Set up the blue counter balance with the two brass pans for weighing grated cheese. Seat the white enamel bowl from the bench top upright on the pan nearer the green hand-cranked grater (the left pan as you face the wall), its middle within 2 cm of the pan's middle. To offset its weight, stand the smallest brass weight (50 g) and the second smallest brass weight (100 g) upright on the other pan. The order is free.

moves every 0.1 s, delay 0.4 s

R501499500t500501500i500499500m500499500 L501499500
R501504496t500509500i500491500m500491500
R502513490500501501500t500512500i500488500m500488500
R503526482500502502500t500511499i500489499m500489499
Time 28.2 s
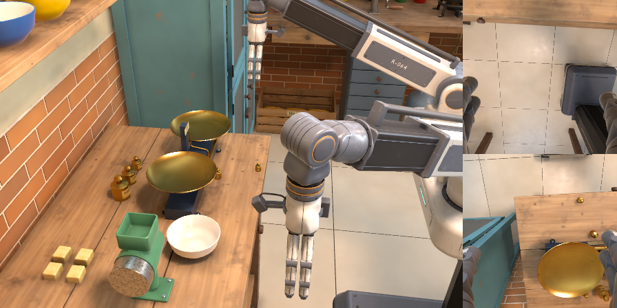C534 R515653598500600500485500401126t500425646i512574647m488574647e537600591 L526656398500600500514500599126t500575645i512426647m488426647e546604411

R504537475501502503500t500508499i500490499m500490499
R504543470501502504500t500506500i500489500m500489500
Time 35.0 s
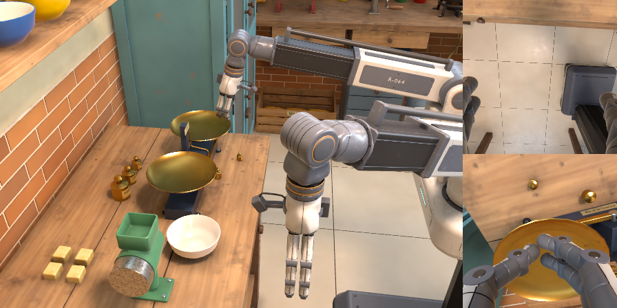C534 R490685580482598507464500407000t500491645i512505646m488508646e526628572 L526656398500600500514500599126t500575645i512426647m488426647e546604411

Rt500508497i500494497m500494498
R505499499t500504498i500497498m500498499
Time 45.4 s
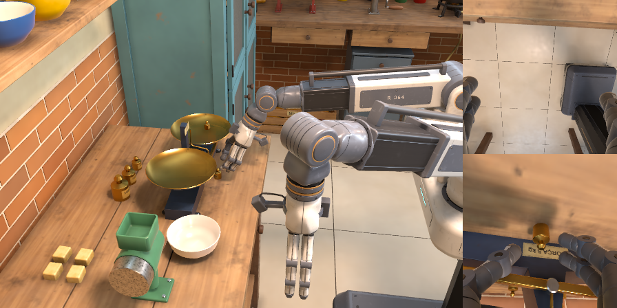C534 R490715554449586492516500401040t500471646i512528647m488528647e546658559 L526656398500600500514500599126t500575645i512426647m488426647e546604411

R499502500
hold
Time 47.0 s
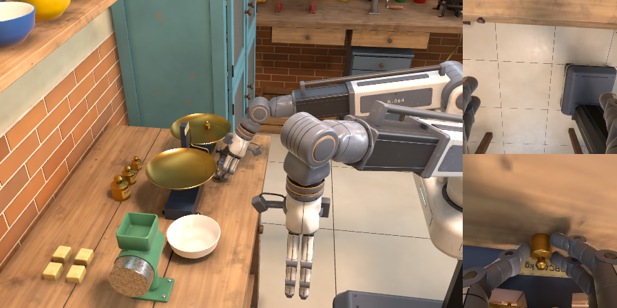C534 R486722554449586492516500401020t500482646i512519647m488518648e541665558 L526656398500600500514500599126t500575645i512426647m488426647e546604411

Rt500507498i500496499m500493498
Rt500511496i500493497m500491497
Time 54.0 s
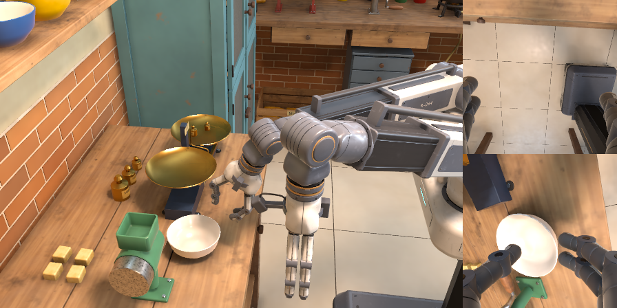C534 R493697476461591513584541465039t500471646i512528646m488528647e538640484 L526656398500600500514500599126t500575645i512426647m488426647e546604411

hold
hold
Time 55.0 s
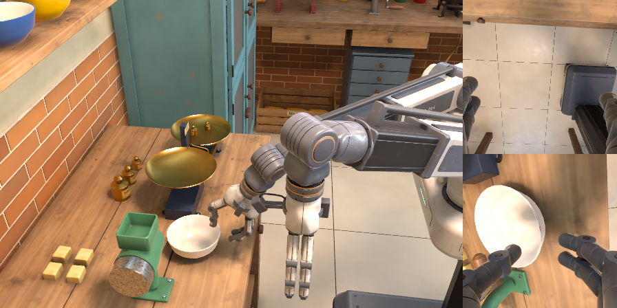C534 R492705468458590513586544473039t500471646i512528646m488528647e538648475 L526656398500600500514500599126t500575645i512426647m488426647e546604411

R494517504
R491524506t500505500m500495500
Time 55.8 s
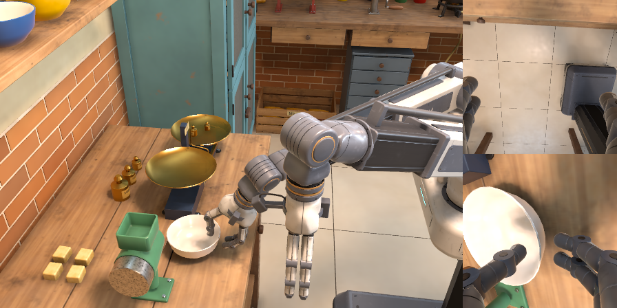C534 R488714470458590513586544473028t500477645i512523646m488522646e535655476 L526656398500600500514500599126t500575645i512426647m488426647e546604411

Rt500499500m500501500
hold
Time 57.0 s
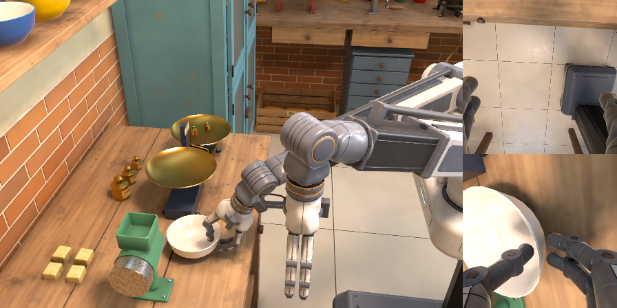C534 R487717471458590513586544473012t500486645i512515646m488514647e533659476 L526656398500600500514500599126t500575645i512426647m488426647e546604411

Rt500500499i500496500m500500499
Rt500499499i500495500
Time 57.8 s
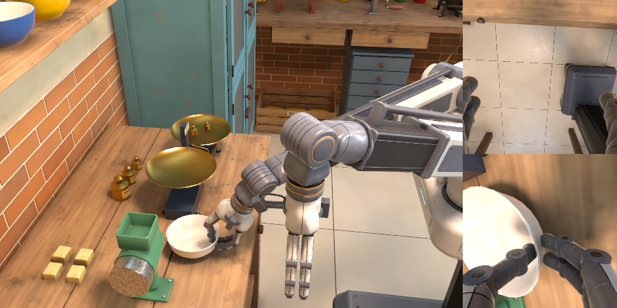C534 R487717471458590513586544473002t500489645i512507647m488510647e533659476 L526656398500600500514500599126t500575645i512426647m488426647e546604411

R510468501500499501500t500526484
R513454496500497501500
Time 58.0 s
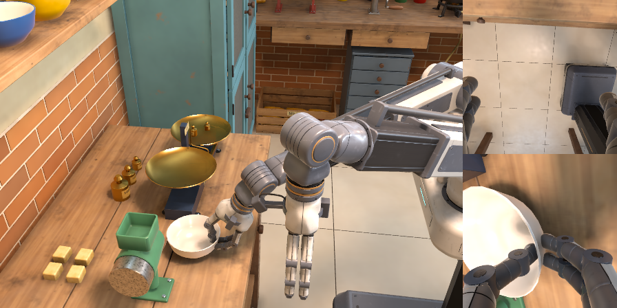C534 R487717471458590513586544473000t500492645i512507646m488508646e533659476 L526656398500600500514500599126t500575645i512426647m488426647e546604411

R512444494500496501500
R507440499500495502500
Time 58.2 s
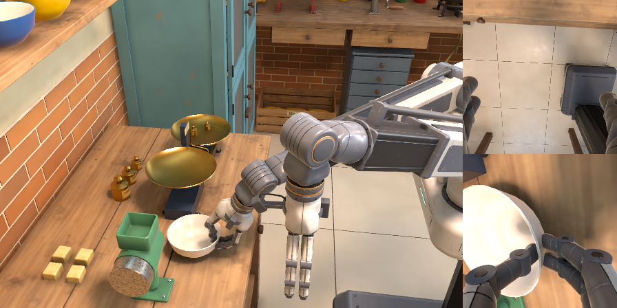C534 R487716471458590513586544473000t500493644i512507646m488508646e533659477 L526656398500600500514500599126t500575645i512426647m488426647e546604411

R500442510
R494446523501499501500
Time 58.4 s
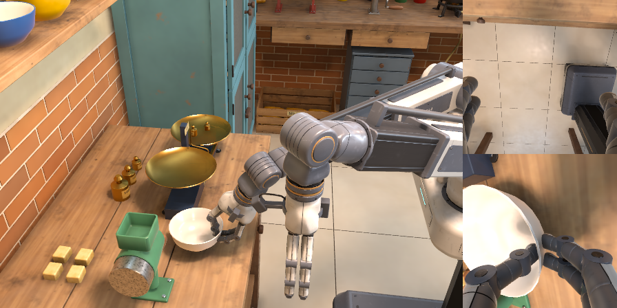C534 R489712471458590513586544474000t500493644i512507646m488508646e535654477 L526656398500600500514500599126t500575645i512426647m488426647e546604411

R489454535
R486463544500502501500
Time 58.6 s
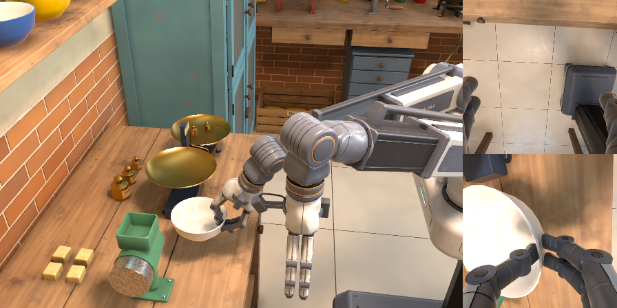C534 R491698470457590511586545477000t500493644i512507646m488508646e538645477 L526656398500600500514500599126t500575645i512426647m488426647e546604411

R484474551500503500500
R482483555500504500500
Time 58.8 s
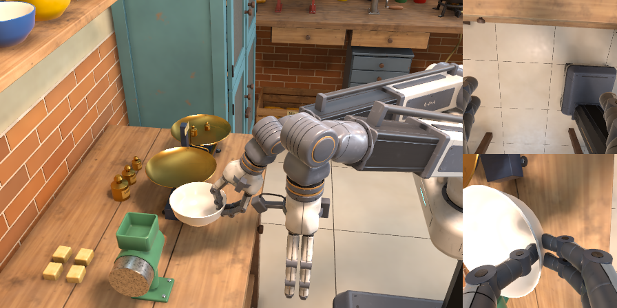C534 R491690471456589510586545479000t500493644i512507646m488508646e539636478 L526656398500600500514500599126t500575645i512426647m488426647e546604411

R481490557500504500500
R482494557500504500500
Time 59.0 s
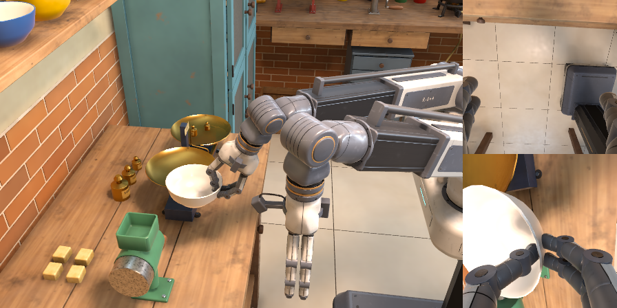C534 R488678479456589511586546479000t500493644i512507646m488508646e537628483 L526656398500600500514500599126t500575645i512426647m488426647e546604411

R484499550500504500500
R488504538500503500500
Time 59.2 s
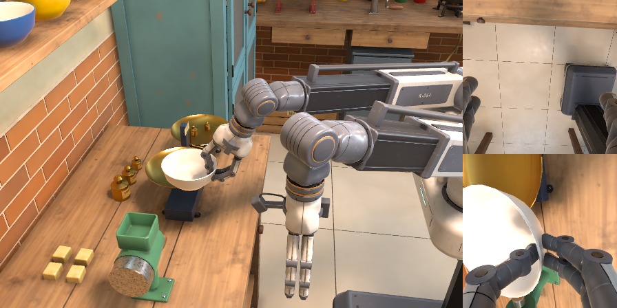C534 R484674489456589512586545476000t500493644i512507646m488508646e534623491 L526656398500600500514500599126t500575645i512426647m488426647e546604411

R493506523
R498503511
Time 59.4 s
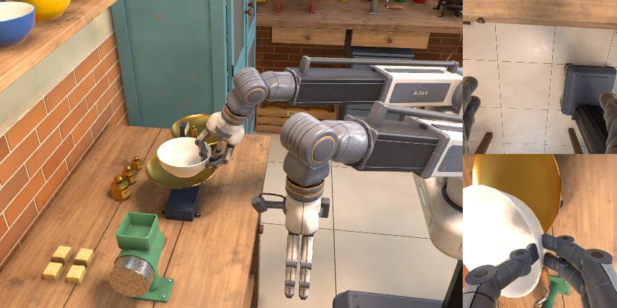C534 R480673501457589513585545474000t500493644i512507646m488508646e530622500 L526656398500600500514500599126t500575645i512426647m488426647e546604411

hold
hold
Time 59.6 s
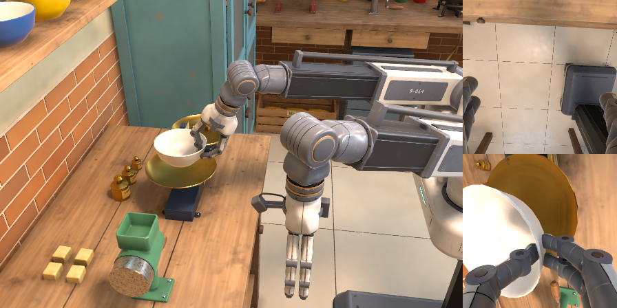C534 R477673508458590514585545472000t500493644i512507646m488508646e526621509 L526656398500600500514500599126t500575645i512426647m488426647e546604411

hold
hold
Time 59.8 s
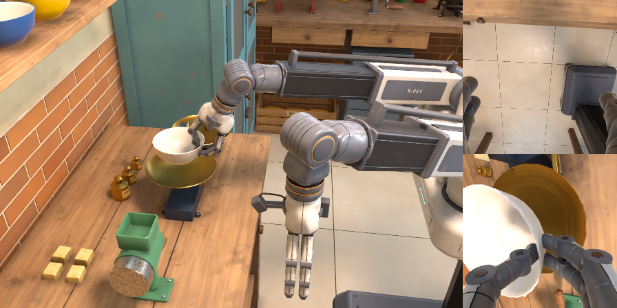C534 R475675514458590514585544471000t500493644i512507646m488508646e524623513 L526656398500600500514500599126t500575645i512426647m488426647e546604411

hold
hold
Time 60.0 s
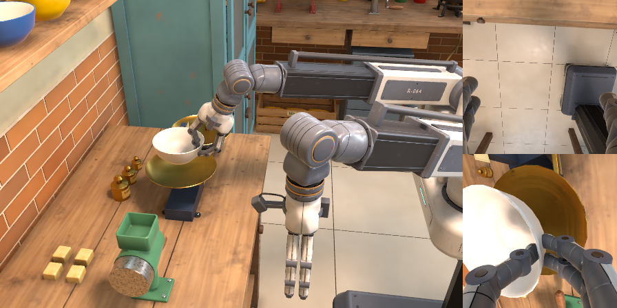C534 R475675514458590514585544471000t500493644i512507646m488508646e524623513 L526656398500600500514500599126t500575645i512426647m488426647e546604411

R502499500
hold
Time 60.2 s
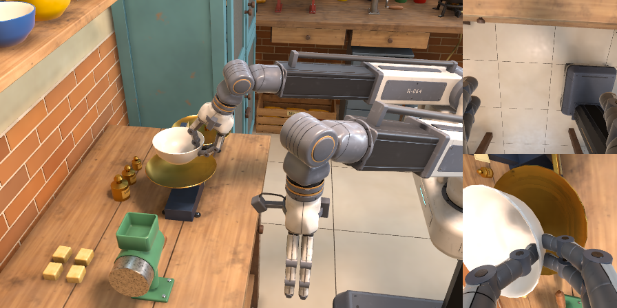C534 R475675514458590514585544471000t500493644i512507646m488508646e524623513 L526656398500600500514500599126t500575645i512426647m488426647e546604411

hold
hold
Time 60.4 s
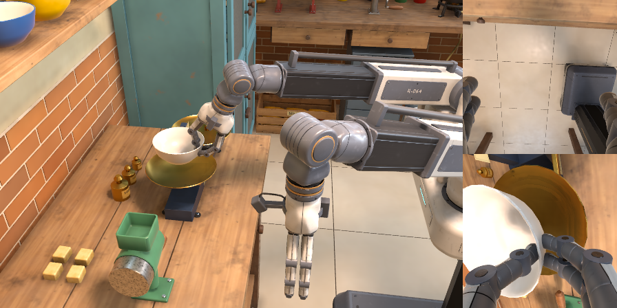C534 R475675514458590514585544471000t500493644i512507646m488508646e524623513 L526656398500600500514500599126t500575645i512426647m488426647e546604411

R500509500501500499500
R500519500t500525485i500479489m500479489
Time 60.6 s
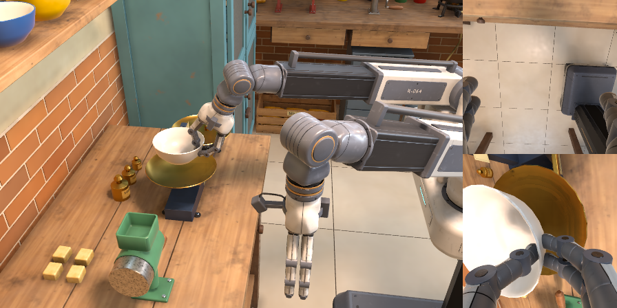C534 R475675514458590514585544471000t500493644i512507646m488508646e524623513 L526656398500600500514500599126t500575645i512426647m488426647e546604411

R500524500501500499500
R501521501
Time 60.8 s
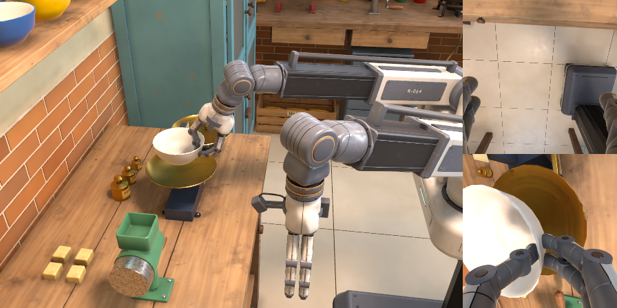C534 R475675514458590514585544471000t500493644i512507646m488508646e525623513 L526656398500600500514500599126t500575645i512426647m488426647e546604411

R501518500
R501514500
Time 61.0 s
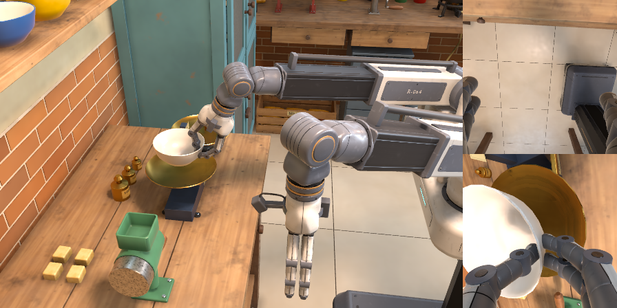C534 R475678514459590515585544471000t500493644i512507646m488508646e524624513 L526656398500600500514500599126t500575645i512426647m488426647e546604411

R502509500
hold
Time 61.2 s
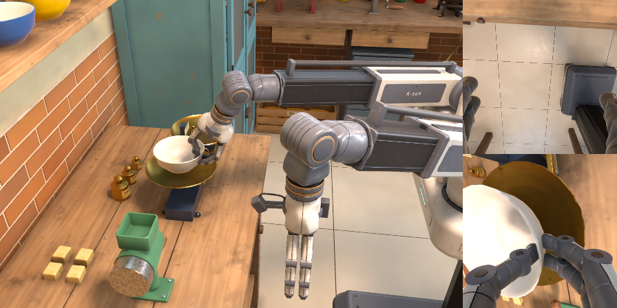C534 R475683514459590515586543472000t500493645i512507646m488508646e523629513 L526656398500600500514500599126t500575645i512426647m488426647e546604411

R501499501500500500500
hold
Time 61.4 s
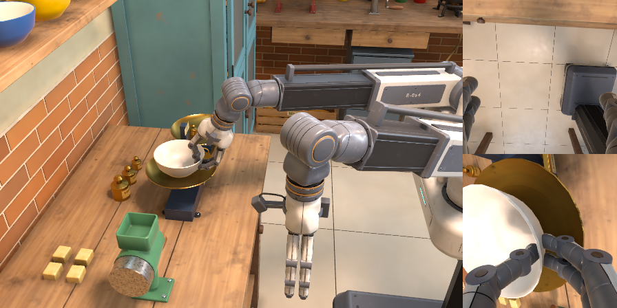C534 R475686514459590515585543472000t500493645i512507646m488508646e523632512 L526656398500600500514500599126t500575645i512426647m488426647e546604411

hold
hold
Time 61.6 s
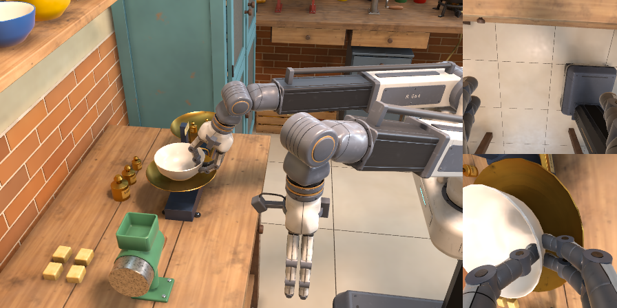C534 R475688514459590515585543472000t500493645i512507646m488508646e523634512 L526656398500600500514500599126t500575645i512426647m488426647e546604411

Rt500519489i500484491m500484492
R501497501t500507497i500494498m500494498
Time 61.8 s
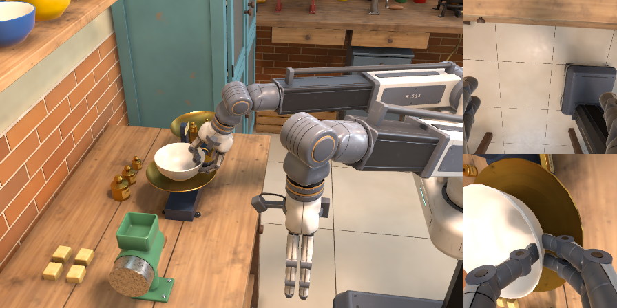C534 R475688514460590515586543472000t500493645i512507646m488508646e523634512 L526656398500600500514500599126t500575645i512426647m488426647e546604411

Rt500499500i500501500m500501500
Rt500498500i500502500m500502500
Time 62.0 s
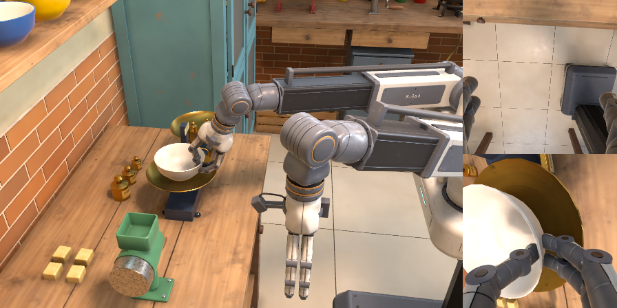C534 R475688514460590515586543472000t500493645i512507646m488508646e523634512 L526656398500600500514500599126t500575645i512426647m488426647e546604411

Rt500498500i500503500m500503500
Rt500497500i500504500m500504500
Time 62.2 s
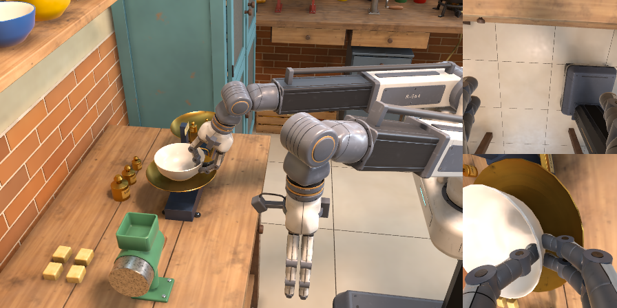C534 R475688514460590515586543472000t500493645i512507646m488508646e523634512 L526656398500600500514500599126t500575645i512426647m488426647e546604411

Rt500487500i500512500m500512500
R502496500t500482500i500517500m500517500
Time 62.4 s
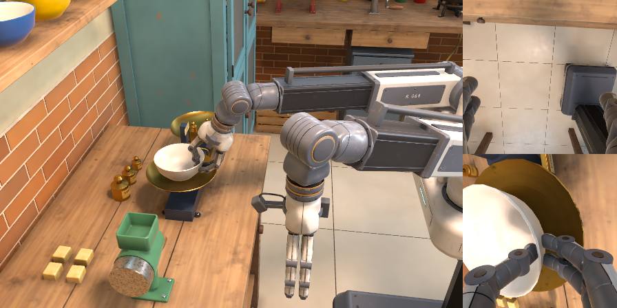C534 R475688514460590515586543472001t500491645i512508646m488509646e523634512 L526656398500600500514500599126t500575645i512426647m488426647e546604411

R505490499m500513500
R508482498
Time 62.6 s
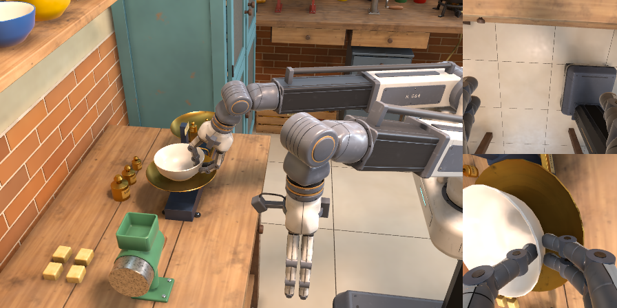C534 R475688514459590515586543472003t500490645i512510646m488511646e523634512 L526656398500600500514500599126t500575645i512426647m488426647e546604411

R512472497t500497500i500504500
R515465498m500502500
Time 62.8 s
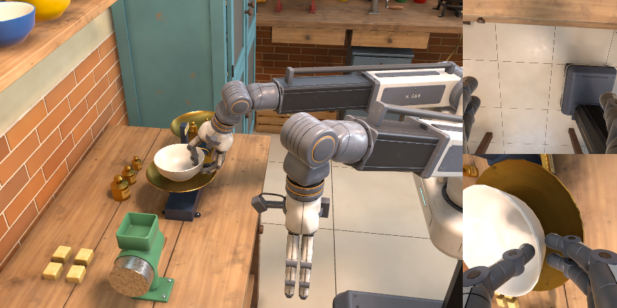C534 R475688514459590515586543472017t500483645i512516646m488517646e523634512 L526656398500600500514500599126t500575645i512426647m488426647e546604411

R514458503
R512459507
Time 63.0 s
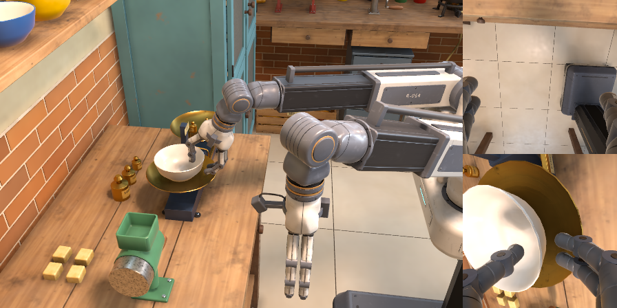C534 R476686514459590515586543472036t500473645i512525646m488526646e524633512 L526656398500600500514500599126t500575645i512426647m488426647e546604411

R508467508
R506478506
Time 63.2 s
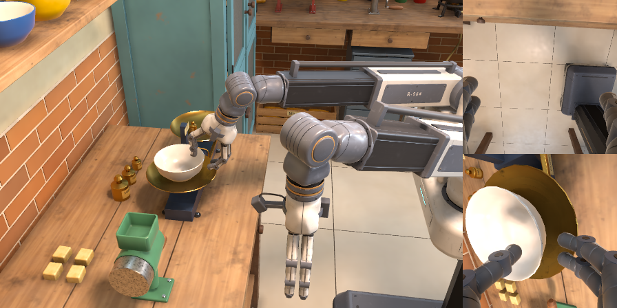C534 R478680513459590515585544472039t500471645i512527646m488527646e526629512 L526656398500600500514500599126t500575645i512426647m488426647e546604411

R503488503
hold
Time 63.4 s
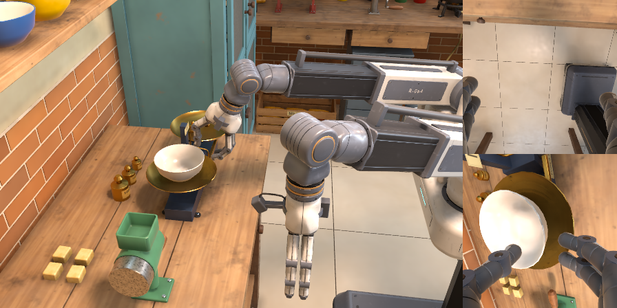C534 R480674513459590515585544472039t500471645i512528646m488528646e528622512 L526656398500600500514500599126t500575645i512426647m488426647e546604411

hold
R501499501
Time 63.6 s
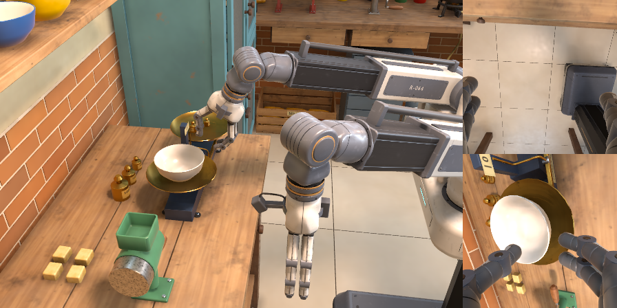C534 R482666515459590515586543472040t500471645i512528646m488528646e530617513 L526656398500600500514500599126t500575645i512426647m488426647e546604411

hold
hold
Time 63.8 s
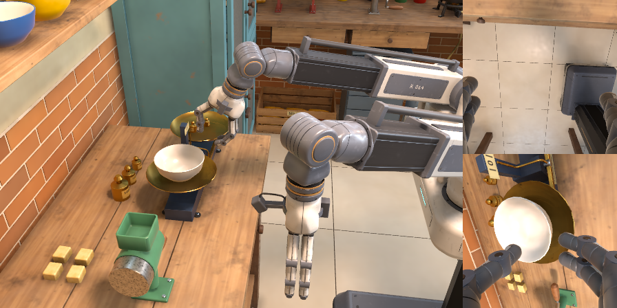C534 R482664515459590515586543472040t500471645i512528646m488528646e530614514 L526656398500600500514500599126t500575645i512426647m488426647e546604411

hold
hold
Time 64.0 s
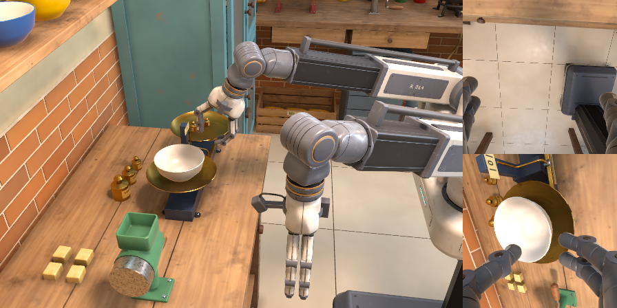C534 R482664515459590515586543472040t500471645i512528646m488528646e530614514 L526656398500600500514500599126t500575645i512426647m488426647e546604411

hold
hold
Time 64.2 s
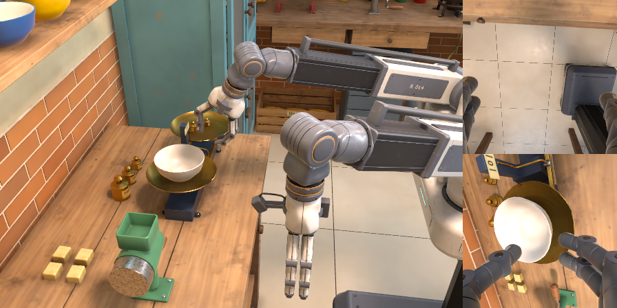C534 R482664516459590515586543472040t500471645i512528646m488528646e530614514 L526656398500600500514500599126t500575645i512426647m488426647e546604411

hold
hold
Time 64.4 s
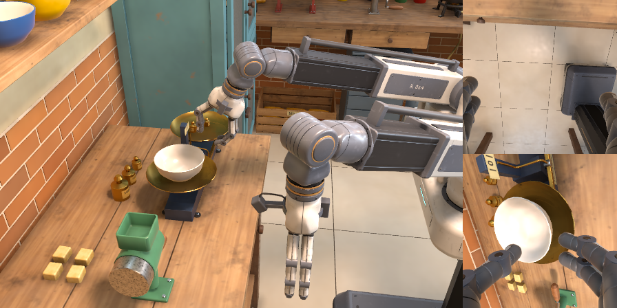C534 R482664516459590515586543472040t500471645i512528646m488528646e530614514 L526656398500600500514500599126t500575645i512426647m488426647e546604411

hold
hold
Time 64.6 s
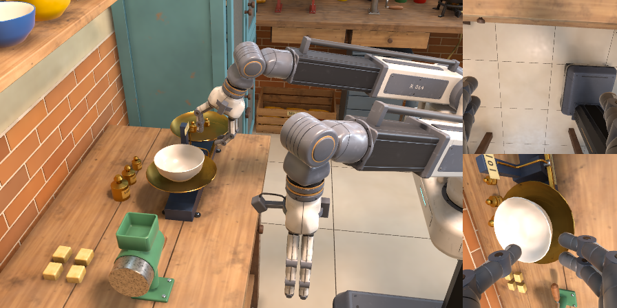C534 R482664516459590515586543472040t500471645i512528646m488528646e530614514 L526656398500600500514500599126t500575645i512426647m488426647e546604411

hold
hold
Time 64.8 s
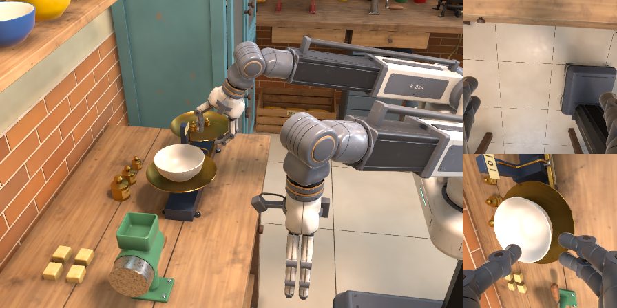C534 R482664516459590515586543472040t500471645i512528646m488528646e530614514 L526656398500600500514500599126t500575645i512426647m488426647e546604411

hold
hold
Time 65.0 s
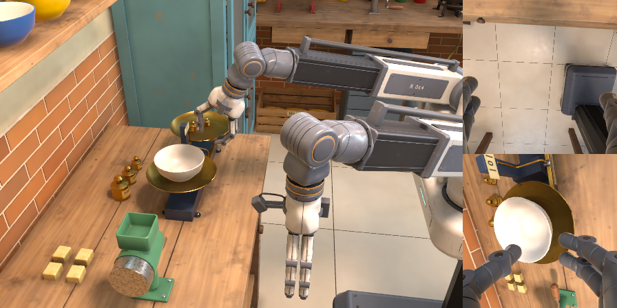C534 R482664516459590515586543472040t500471645i512528646m488528646e530614514 L526656398500600500514500599126t500575645i512426647m488426647e546604411

hold
hold
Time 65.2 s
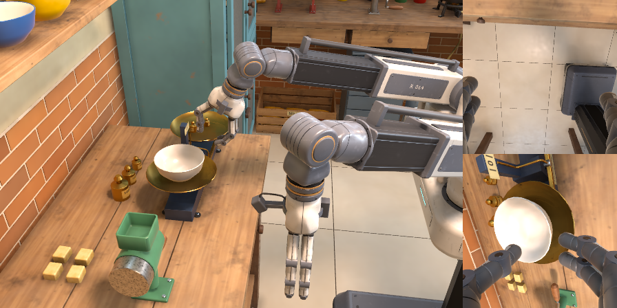C534 R482664516459590515586543472040t500471645i512528646m488528646e530614514 L526656398500600500514500599126t500575645i512426647m488426647e546604411

hold
hold
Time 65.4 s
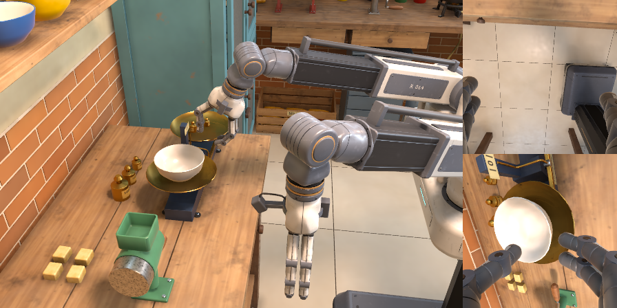C534 R482664516459590515586543472040t500471645i512528646m488528646e530614514 L526656398500600500514500599126t500575645i512426647m488426647e546604411

done
